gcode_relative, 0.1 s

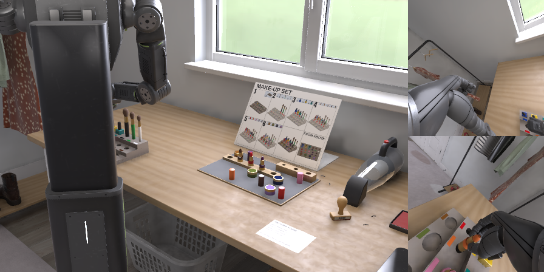R 518 -4 858, -1 0 -100, 74 67 -1, 8, tips 12 29 104, 20 51 105, 5 49 105, -8 36 47, -18 35 43. L 547 32 1351, 0 0 -100, -100 0 0, 81, tips 13 10 103, 18 -89 104, 3 -90 105, -11 -90 102, -24 -88 86. Base. Camera -1330 -223 1511, 92 -12 -36, -13 -99 0

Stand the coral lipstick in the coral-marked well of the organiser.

T1 G91 G1 X0.0 Y0.0 Z0.0 A0.0 B0.0 C0.0 S0.0
